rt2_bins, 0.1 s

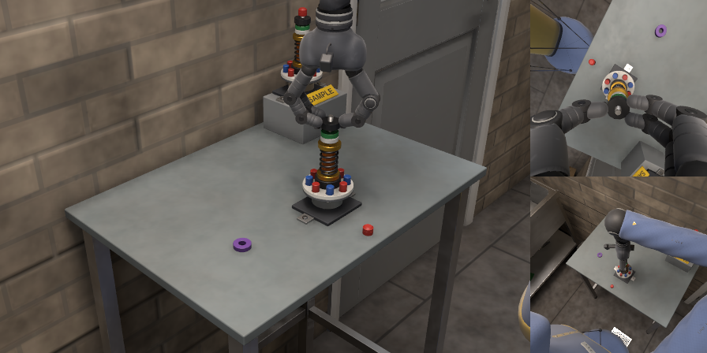R 571 46 173, 0 -1 -100, 91 42 0, 25, tips 0 -27 159, 15 21 160, -15 21 161. Camera -57 929 686, 57 -65 -50, -75 -66 -1

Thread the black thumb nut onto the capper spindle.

0 129 128 128 128 128 135 238 128 125 130 128 131 129 128 130 130
